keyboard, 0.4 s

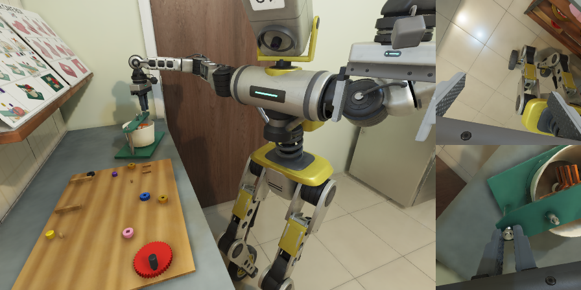R -363 292 1026, 1 100 0, -20 0 -98, 14. L 257 132 339, 0 100 0, -67 0 74, 110. Base. Camera 441, -1 44 90, 100 3 0

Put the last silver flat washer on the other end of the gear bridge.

R> f8 x3
